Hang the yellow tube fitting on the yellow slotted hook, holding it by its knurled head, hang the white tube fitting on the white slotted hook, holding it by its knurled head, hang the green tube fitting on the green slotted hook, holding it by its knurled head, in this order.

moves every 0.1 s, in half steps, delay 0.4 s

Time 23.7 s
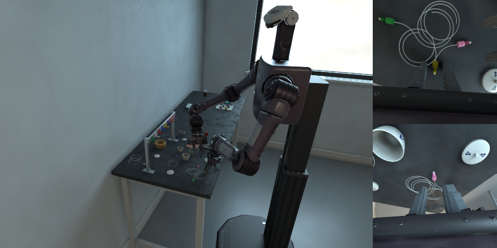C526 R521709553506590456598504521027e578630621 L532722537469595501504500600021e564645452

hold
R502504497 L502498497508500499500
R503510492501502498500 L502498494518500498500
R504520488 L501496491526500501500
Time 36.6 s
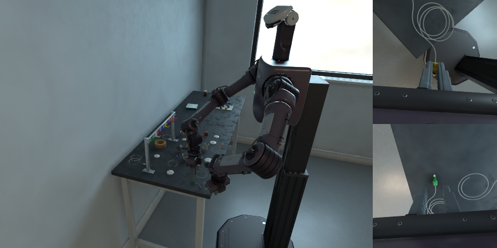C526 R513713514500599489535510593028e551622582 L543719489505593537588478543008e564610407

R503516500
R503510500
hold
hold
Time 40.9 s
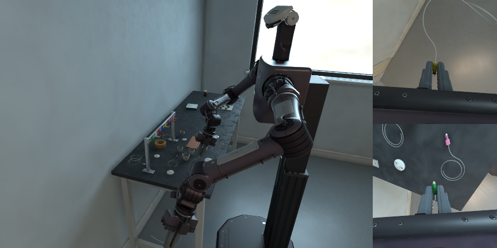C526 R522692535469594485595531500008e574632616 L487687386462588470585546527008e576583395

hold
hold
hold
hold
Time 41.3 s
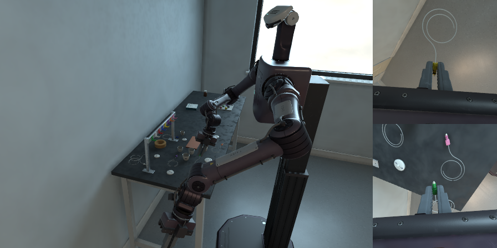C526 R522692535469594485595531500008e574632616 L486687383462588470585546527008e575583396

hold
hold
hold
hold
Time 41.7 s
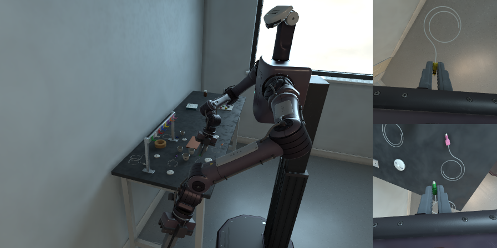C526 R522692535469594485595531500008e574632616 L486687383462587470585546527008e575583396

R502498501500498500500
R496504495503490500500
R489514488507478497500
R478528472513460495500
R467540460516444494500
R458548451516436491500
R456552447515432493500
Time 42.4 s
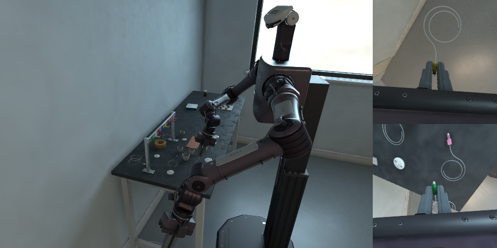C526 R521693534470594485595531506008e573631615 L486687383462587470585546527008e575583396

R455550446512432494500
R457550450510432492500 L504496505
R465544459509432491500 L503496517504494505500
R474538467506438492500 L503494534509484511500
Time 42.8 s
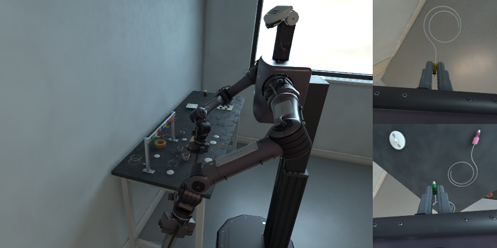C526 R513703525482597486585522548008e562629603 L486687383462588470585546527008e575583396

R483534479503454495500 L505490562521470519500
R490532490501470498500 L507486588530458526500
R497526500500486500500 L508486603535452530500
R502518504 L506486609537450531500
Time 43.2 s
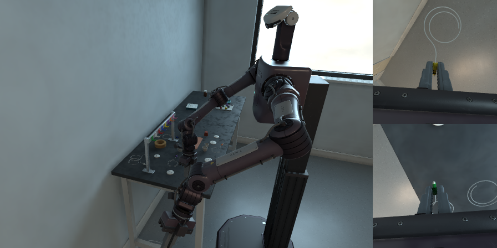C526 R504714514496599488550512586008e551622581 L486687385461587470582547531008e576583396

R503510502 L507486612541448529500
R504504501500500500520 L505486611544450528500
L506486609545450527500
R505496503 L506486609546452525500
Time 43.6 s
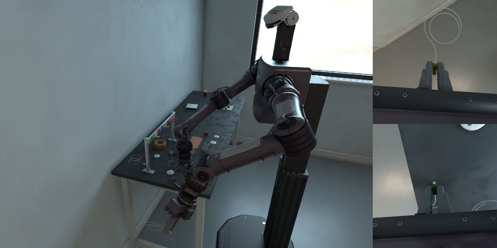C526 R501721512500599489533510594008e550618566 L487684404452585476557550566008e577581395

R505482503 L506486609547454523500
R504464508 L508486611548454522500
R504438512 L507486612551454521500e476534510
R505416518 L505486611551454521500e469536513
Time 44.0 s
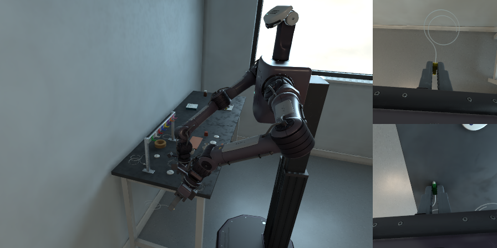C526 R501722511500599489533510594008e551619563 L488681429443581484516530594008e577582395

R508416530500506500500 L505484611552456519500e470546518
R512428545502512501500 L508484611556458517500e473550520
R519450564503520502500 L509484609557460516500e474556526
R523470582505526503500e510498580 L508484611556462515500
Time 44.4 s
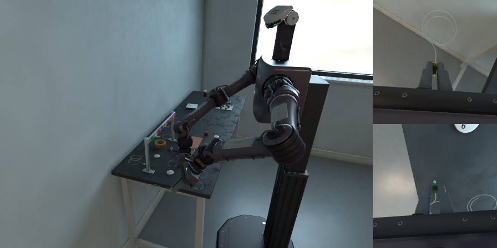C526 R501712513500599489533511594021e549618571 L489679453434575492479493598008e573588397

R527482597507530505500e510486590 L508486611557462513500
R529486605507532505500e510468595 L506486609559464514500
R529488608505534506500e514458595 L506486609560464512500
R530486607504534505500e527468590 L506482609561466511500
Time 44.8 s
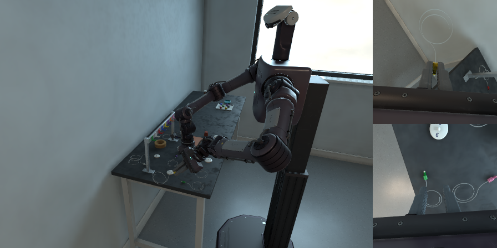C526 R504699524497600491543510590028e548616588 L490676477427568500454451574008e567599402

R530486607504532505500e541482585 L509482609563468507500
R530486607503532507500e550486582 L509484609563468507500
R530486607504532508500 L509484609564468506500
R530486607504532508500 L509482609565472504500
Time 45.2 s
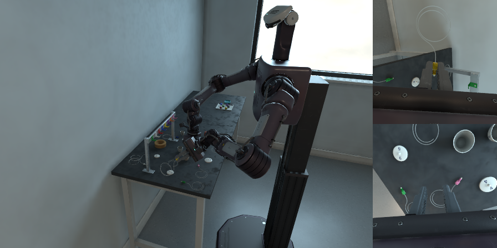C526 R510696547490599497564509577028e551610609 L491673501421560508444422530008e558615414

R529488605501532508500 L508482608567474503500
R530486604501532508500 L509484606568476501500
R528486603501532508500 L510484607566478500500e517536590
R528486603500532510500 L508484608567480498500e519528591
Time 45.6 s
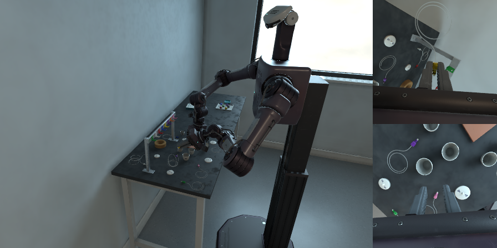C526 R516693570485599502580511559028e562606628 L493670526415551516447419477008e552630434

R528486603502530511500 L500486608568482497500e524524588
R528486600502530511500 L490490608568484497500e524518588
R525486593499532512500 L475494605564488496500e521508588
R523486582499530512500 L464500597557490496500e516498585
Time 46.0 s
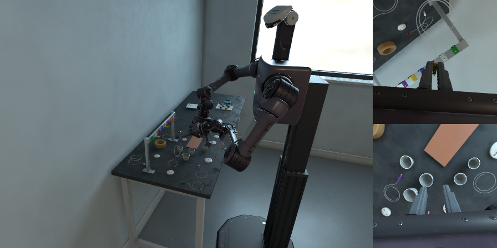C526 R522690594479598507591517537028e579601643 L494666550412540524456443431008e556641455

R517490563499526512500 L461506570539494496500
R512492542499520509500 L464506541522498496500
R507494522499512504500 L474504516
R504496505 L487502501
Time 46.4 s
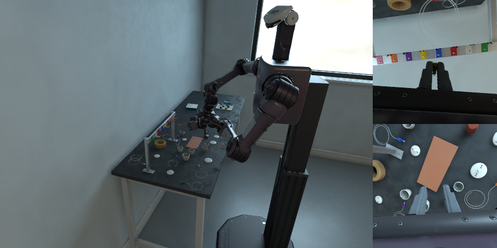C526 R528687616473595513596525515028e597593651 L490665574409529530465485408008e561645475

R503498500
L500498497
hold
hold
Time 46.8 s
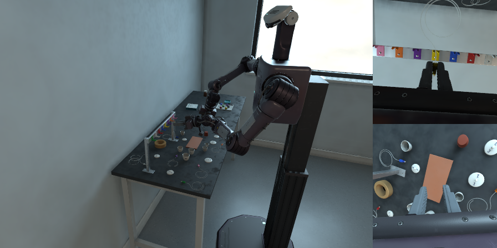C526 R530686624470594516595530502028e606589654 L484666583409527532467500406008e562643486

hold
hold
hold
hold
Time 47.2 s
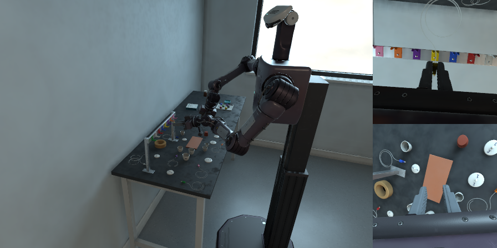C526 R530686624470594516595530502028e607588654 L483666583409527532467500406008e562643486

R501498496 L503498495
R502498494 L503498492
hold
L502498497502500501500
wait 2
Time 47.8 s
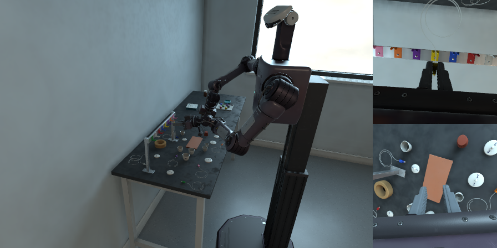C526 R530686624470594516595530502028e607589654 L483666583409527532467499406008e562643486

hold
L496504502
L488512506500498500500
L476510510e482484522
